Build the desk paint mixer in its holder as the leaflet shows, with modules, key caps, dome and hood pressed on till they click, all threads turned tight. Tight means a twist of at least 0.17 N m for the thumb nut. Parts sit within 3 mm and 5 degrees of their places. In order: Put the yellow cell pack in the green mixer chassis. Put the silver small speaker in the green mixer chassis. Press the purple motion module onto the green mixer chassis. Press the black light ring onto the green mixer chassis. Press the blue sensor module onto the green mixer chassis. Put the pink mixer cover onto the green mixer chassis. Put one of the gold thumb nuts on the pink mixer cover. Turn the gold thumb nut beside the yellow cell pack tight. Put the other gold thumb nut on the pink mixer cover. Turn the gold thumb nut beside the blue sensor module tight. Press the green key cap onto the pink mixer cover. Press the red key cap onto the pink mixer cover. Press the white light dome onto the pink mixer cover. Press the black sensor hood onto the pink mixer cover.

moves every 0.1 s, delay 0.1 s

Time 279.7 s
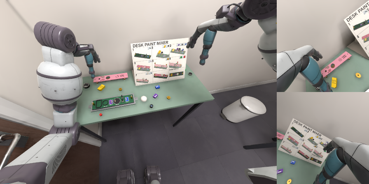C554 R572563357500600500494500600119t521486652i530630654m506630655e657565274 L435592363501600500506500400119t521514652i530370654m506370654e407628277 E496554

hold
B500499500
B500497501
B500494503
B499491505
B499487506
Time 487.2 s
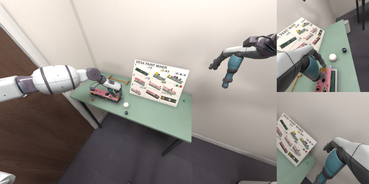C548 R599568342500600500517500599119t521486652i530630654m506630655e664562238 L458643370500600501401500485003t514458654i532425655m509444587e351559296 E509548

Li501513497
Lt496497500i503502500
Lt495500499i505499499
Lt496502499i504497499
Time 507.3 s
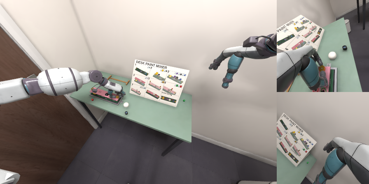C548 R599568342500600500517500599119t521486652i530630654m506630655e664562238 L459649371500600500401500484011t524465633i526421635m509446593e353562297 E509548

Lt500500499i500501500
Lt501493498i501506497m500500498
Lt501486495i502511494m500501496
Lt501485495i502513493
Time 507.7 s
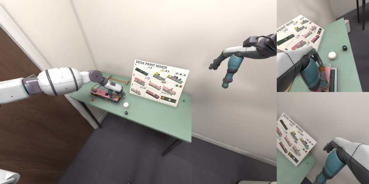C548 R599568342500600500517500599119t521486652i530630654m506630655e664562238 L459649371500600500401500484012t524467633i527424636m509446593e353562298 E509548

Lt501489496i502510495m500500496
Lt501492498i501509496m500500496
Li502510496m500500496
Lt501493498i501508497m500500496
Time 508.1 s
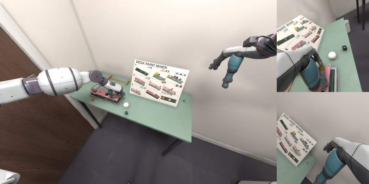C548 R599568342500600500517500599119t521486652i530630654m506630655e664562238 L459649371500600500401500485007t524463633i527425635m509446588e353562298 E509548

Lm500500496
Lm500500496
Lm500500496
L500500500500503500500
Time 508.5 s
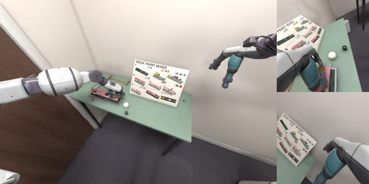C548 R599568342500600500517500599119t521486652i530630654m506630655e664562238 L459649371500600500401500485008t524464633i527425635m509446583e353562298 E509548

L500500500500510500500m500499498e505500506
L501501500500515500500
L501501500500517500500m500498498
L501501500500518500500t500492497i502509495m500499499
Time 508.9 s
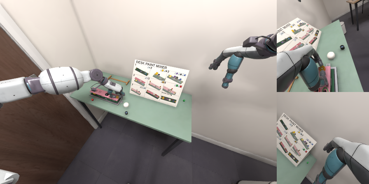C548 R599568342500600500517500599119t521486652i530630654m506630655e664562238 L459649371500600500400500496008t525463633i527425636m509445580e354563299 E509548

L500501500499518501500t500490496i502511494
L501501500499518501500t500489495i503512493
L501500500499517501500t500487495i503514493
L501500499500518501500t499486494i503515492e512501513
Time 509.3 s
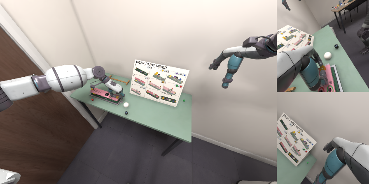C548 R599568342500600500517500599119t521486652i530630654m506630655e664562238 L459649371500600500402500520007t526463633i527425635m509444579e358565303 E509548

L500500499500518501500t499484493i503517490
L500501499500518501500
L500501499499517500500t499482493i503519490
L500501499499515500500
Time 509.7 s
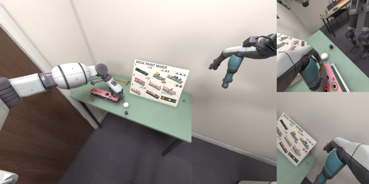C548 R599568342500600500517500599119t521486652i530630654m506630655e664562238 L459649371500600501410500543007t527462632i529426635m509444579e363566308 E509548

L500501499500511501500
L500501499500508501500
L500501499500507501500
L500501499500507501500
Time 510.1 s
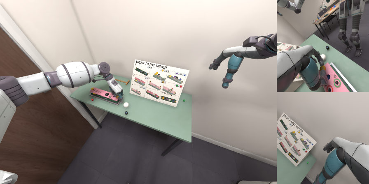C548 R599568342500600500517500599119t521486652i530630654m506630655e664562238 L459648371501600500418500557006t527462633i530426636m509444579e366567311 E509548

L500501499500506501500e505497505
L499501499500506501500
L499501499500506500500
L499501499500507500500
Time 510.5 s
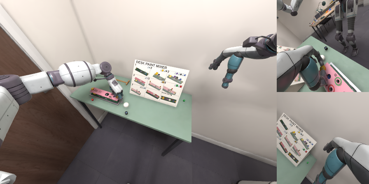C548 R599568342500600500517500599119t521486652i530630654m506630655e664562238 L460649371500600500423500564006t527462633i530426636m509444579e368567313 E509548

L500501499500507500500
L500501499500507501500
L500501499500506501500
L500501499500506501500
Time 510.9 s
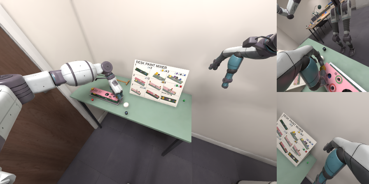C548 R599568342500600500517500599119t521486652i530630654m506630655e664562238 L460649371501600500428501569006t527462633i530426636m509444579e370567314 E509548

L499501499500506500500
L500500500500499500500
hold
hold
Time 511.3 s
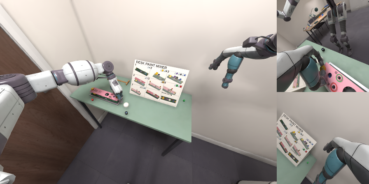C548 R599568342500600500517500599119t521486652i530630654m506630655e664562238 L460649371500600500432501573006t527462633i530426636m509444579e371567315 E509548

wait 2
Lt500487494i500516491
Lt500495498i499505497
Lt500501500i500499500
hold
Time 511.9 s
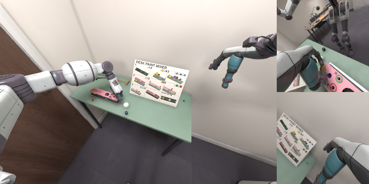C548 R599568342500600500517500599119t521486652i530630654m506630655e664562238 L460649371500600500430500572007t526462633i530426636m509444579e371567315 E509548

L500500500t500501500i501499500
hold
Lt499503500i500497500
Lt498507500i499491499m500501504
Lt498511500i497488499m500500507
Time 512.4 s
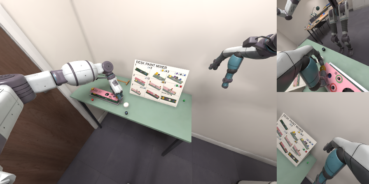C548 R599568342500600500517500599119t521486652i530630654m506630655e664562238 L460649371500600500430500572010t527465633i530423636m509444579e371567315 E509548

Lt499506500i497492499m500500507
Lt499501500i497497500m500500508
Lt499497500i497500500m500500506
Lm500501506
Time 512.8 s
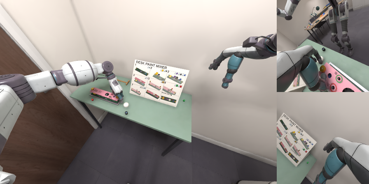C548 R599568342500600500517500599119t521486652i530630654m506630655e664562238 L460649371500600500431500572024t525473633i527413635m509445587e371567315 E509548

hold
Lt500499500
L500499500
hold
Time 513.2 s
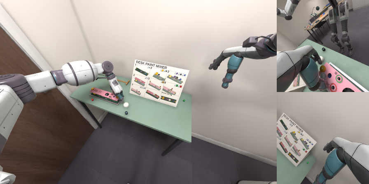C548 R599568342500600500517500599119t521486652i530630654m506630655e664562238 L460649371500600500431500572021t524471633i525413635m509446592e371567315 E509548

hold
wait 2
Ri499500500m500492500
Ri496500500m500468494
Ri493500499m501438471
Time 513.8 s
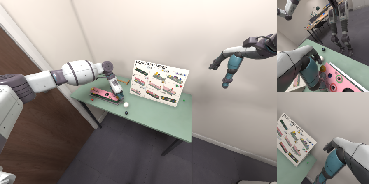C548 R599568342500600500517500599119t521486652i529630654m506626654e664562238 L460648371500600500431500572020t524470633i525413635m509446592e371567315 E509548

Ri493500499m502435445
Rm502459451
hold
Rm501497491
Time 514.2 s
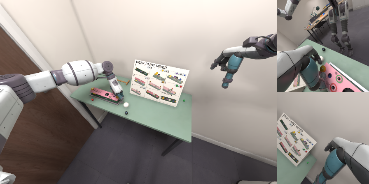C548 R599568342500600500517500599086t521486652i522629653m508556602e664562238 L460648371500600500431500572020t524470633i525413635m509446592e371567315 E509548

Rm501499493
hold
hold
hold
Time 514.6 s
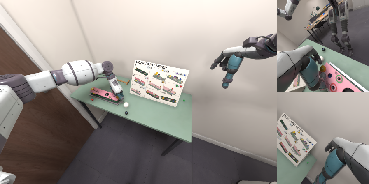C548 R599568342500600500517500599085t521486652i522629653m509555593e664562238 L460648371500600500431500572020t524470633i525413635m509446592e371567315 E509548

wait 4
R500509503500501500500t500502501i500491502 L500491500
R500521506500502500500t500505501i500488502 L500479501500499499500
R500540512500504500500t500508501i500486501 L499461504500496497500e491485497
R500553516500505500500t500510501i500488500 L498448507499493495500e487481494
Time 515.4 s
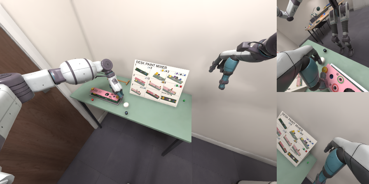C548 R600574344500600500518500598078t521489652i522620655m509554593e664563237 L460643371501600500430501571020t524470633i525413635m509446592e370566315 E509548

R500565520500506500500t500512501i500489500 L497436511498489492500e484479491
R500569521501507500500i500490499 L495432515496485490500e483481489
R500571522501507500500i500489493 L495430517495483489500e484482488
R500572522501507500500t500502498i501489487 L494430517495482488500e485484488
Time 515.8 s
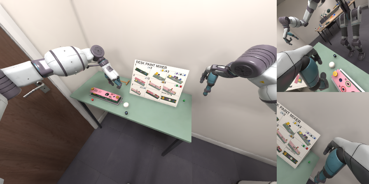C548 R600599352500600499527501596057t522502655i522605654m509554593e662572238 L459617376512599498419511558020t524470633i525413635m509446592e364558311 E509548

R500571522501507500500t499505499i502490483 L495429518495482488500e486485488
R499572521501507500500t500508499i503491487 L494430517494482488500e488486490
R500569521501507499500t500508498i502491493 L495432517493483488500e491486493
R500565520501507499500t501509493i502491498 L495435516493484489500e492487493
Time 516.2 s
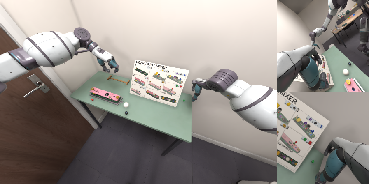C548 R600627360499600499536501593044t521508653i525591636m509554593e656585240 L457589382527596496411527536020t524470633i525413635m509446592e359552307 E509548

R500556517501506499500t502511485i501495500 L496446514494487490500e495489496
R500545514501505500500t502512482i500496500 L496456511495489492500
R500530510t502511486i500498500 L498469508496493494500
R500521506501502500500t501510493 L499481505497495496500
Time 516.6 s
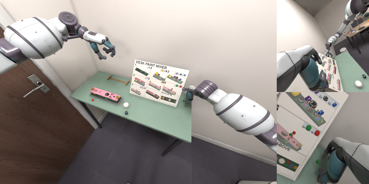C548 R600648367500600499543501590026t524523637i526584635m509554593e650596244 L456568387539592494410540518020t524470633i525413635m509446592e356547305 E509548

R500510503t500509498 L500491502
Rt500507500
Rt500499499i500496499m500500499 L500500500
Rt500498500i500499500m499500500
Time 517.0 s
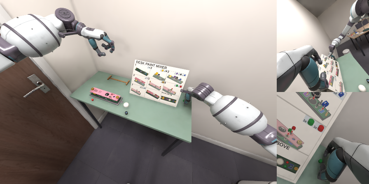C548 R600652368500600500544500590015t524533633i526583635m509554593e648598244 L456565388542591493411542514020t524470633i525413635m509446592e356546305 E509548

Rt500501500m500500501
Rt500503500i500498500m500500499
Rt501509497i501492497m500500496
Rt500501500i500501500m500500501
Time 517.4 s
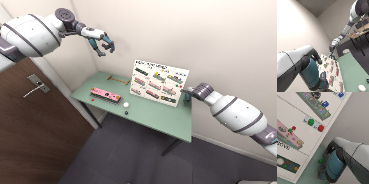C548 R600652368500600500544500590013t524533633i526580635m509554592e648598244 L456565388542591493411542514020t524470633i525413635m509446592e356546305 E509548

Rm500500502
Ri499506502
hold
R501502502
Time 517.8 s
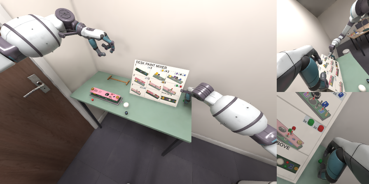C548 R600652368500600500544500590013t524534633i526582635m509554593e648598244 L456565388542591493411542514020t524470633i525413635m509446592e356546305 E509548

R502507504500500499500
R503512506501500499500
R504517508502500499500
R504517507
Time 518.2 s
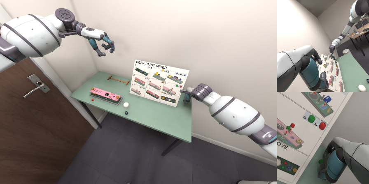C548 R601655370501600501544499590014t524534633i526582635m509554593e647599245 L456565388542591493411542514020t524470633i525413635m509446592e356546305 E509548

R502514504
R501508502
hold
hold
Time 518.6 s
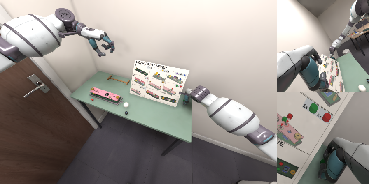C548 R602660372501600502544498590014t524534633i526582635m509554593e646601245 L456565388542591493411542514020t524470633i525413635m509446592e356546305 E509548

hold
R500501500
R500502500
R500503500
R500504500
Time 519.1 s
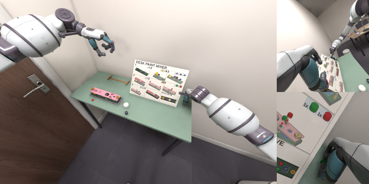C548 R602661372501600502544498590014t524534633i526582635m509554593e646601245 L456565388542591493411542514020t524470633i525413635m509446592e356546305 E509548

R500504500
R500500500
hold
hold
hold
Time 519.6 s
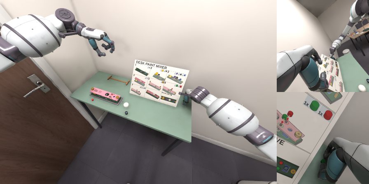C548 R602661372501600502544498590014t524534633i526582635m509554593e646601245 L456565388542591493411542514020t524470633i525413635m509446592e356546305 E509548

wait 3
R499501499501500500500
R498501499t500501500i500499500
Rt500505500i501495500
hold
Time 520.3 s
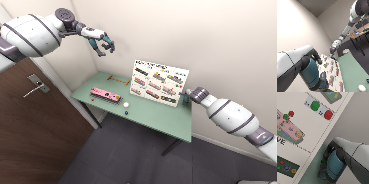C548 R602661371501600503544497590013t524534633i526582635m509554593e646601245 L456565388542591493411542514020t524470633i525413635m509446592e356546305 E509548

Ri500495500
R500501500i500496500
Ri500496500
Rt500501500i501496500
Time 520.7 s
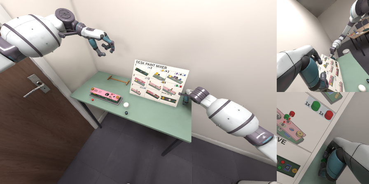C548 R601661371501600503544497590006t524539633i527576635m509554593e646602245 L456565388542591493411542514020t524470633i525413635m509446592e356546305 E509548

Rt500503500i501496500
Rt500504500
Rt500501500i499500500m500500499
Rt500502499i500498499m500500497
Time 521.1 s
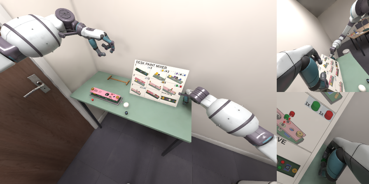C548 R601661371501600503544497590003t524540633i527573635m509554593e646602245 L456565388542591493411542514020t524470633i525413635m509446592e356546305 E509548

Rm500499496
R500499500t501503499i501496499m500500496
R501491500m500500496
R501479501m500500496
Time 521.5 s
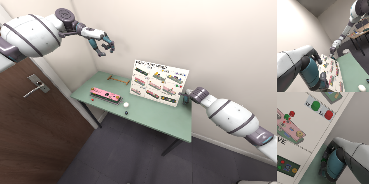C548 R601661371501600503544497590002t524541633i527572635m509554589e646601245 L456565388542591493411542514020t524470633i525413635m509446592e356546305 E509548

R501463500
R499454494499499499500t500504499m500500496
R494454479499496500500
R488463461499493500500m500500496
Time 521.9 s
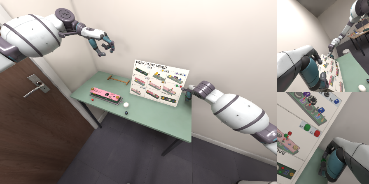C548 R601646370502600503543497590002t524541633i527572635m509554584e649597245 L456565388542591493411542514020t524470633i525413635m509446592e356546305 E509548

R481479445500491500500
R473491438500489500500
R458500446499486501500
R443501463499485501500
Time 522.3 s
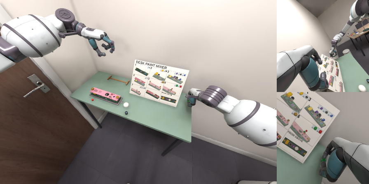C548 R593638349502600504531496595002t524541633i527572635m509554581e657588234 L456565388542591493411542514020t524470633i525413635m509446592e356546305 E509548

R431502484498485501500
R427501500498486501500
R427500511499487501500
R427500515500488500500e461535548
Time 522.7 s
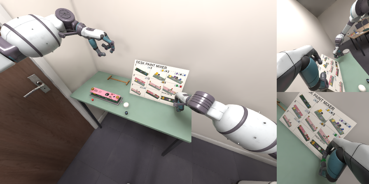C548 R566639343500600503511497599002t524541633i527572635m509554581e652594238 L456565388542591493411542514020t524470633i525413635m509446592e356546305 E509548

R428500517500488500500e457532549
R428499518500488501500e456527549
R429499518500488501500e455521547
R429500517500488500500
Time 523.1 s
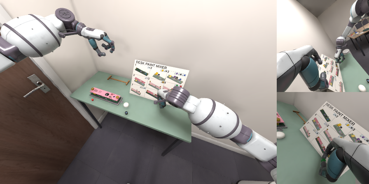C548 R541639350500600503497497600002t524541633i527572635m509554581e636607258 L456565388542591493411542514020t524470633i525413635m509446592e356546305 E509548

R428499518501488500500
R428500517501488501500
R428500517501488501500e449509539
R429500518501489501500e447507536
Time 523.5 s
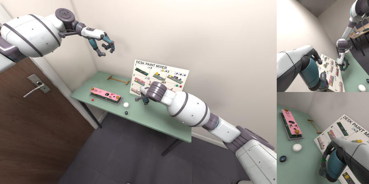C548 R508639358500600502478498598002t524541633i527572635m509554581e617612277 L456565388542591493411542514020t524470633i525413635m509446592e356546305 E509548

R429500518501489501500e446504535
R429499518500488501500e446500533
R429500517501488501500e445498531
R429499517501488501500e450485534
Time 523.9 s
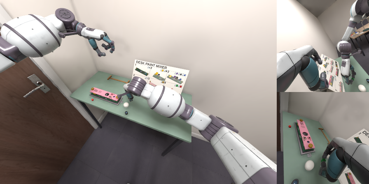C548 R480639365499600502463498593002t524541633i527572635m509554581e595613292 L456565388542591493411542514020t524470633i525413635m509446592e356546305 E509548

R431500516501489501500e460464542
R436500517501490501500e463459540
R447503514501491501500e468463532
R458507511500493502500e472477520
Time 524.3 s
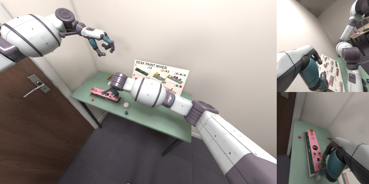C548 R453639372499600503449498586002t524541633i527572635m509554581e576602307 L456565388542591493411542514020t524470633i525413635m509446592e356546305 E509548

R474508508501496502500
R487511504500498502500
R496508501
hold
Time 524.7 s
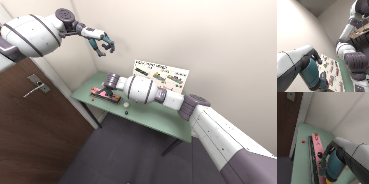C548 R443642374498600502445497583002t524541633i527572635m509554581e567596313 L456565388542591493411542514020t524470633i525413635m509446592e356546305 E509548

hold
hold
hold
hold
hold
